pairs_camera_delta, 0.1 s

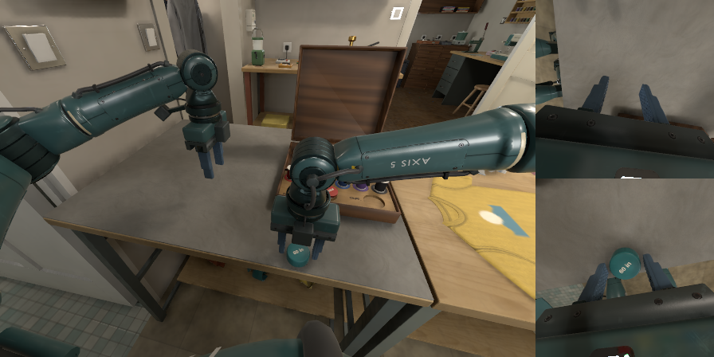R 63 144 414, -1 79 61, 98 13 -16, 56. L -130 -29 493, -1 79 61, 22 -60 77, 49. Base. Head 12 38. Camera 395, 0 -79 -61

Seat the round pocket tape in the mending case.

R: position x=+0 y=+2 z=+2 rotation rx=+0.1 ry=+0.0 rz=+0.0 | L: rotation rx=+0.0 ry=+0.1 rz=+0.0 | base forward=+0 left=+0 turn_left=+0.0
